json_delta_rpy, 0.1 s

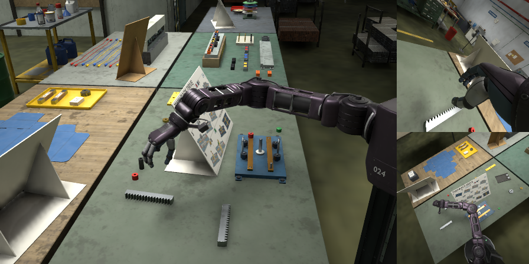R 574 -429 174, 19 -2 -98, 98 -10 19, 36, tips 13 15 105, 20 64 105, 5 64 105, -8 34 55, -18 33 50. Base. Camera 974 387 739, -49 -74 -46, -83 56 -2

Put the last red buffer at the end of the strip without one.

{"arm": {"position": {"x": -0.1, "y": 0.3, "z": -9.3}}}
